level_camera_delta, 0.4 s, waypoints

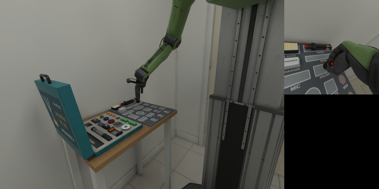R -44 272 883, -7 99 12, -9 -13 99, 15, tips 16 31 124, 24 60 125, 6 63 125, -10 42 56. Base. Camera 1159, -2 27 96, 100 6 0

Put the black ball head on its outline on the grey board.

R549513573492474494485t500510497i499496499m500494498r500500500 B500500500
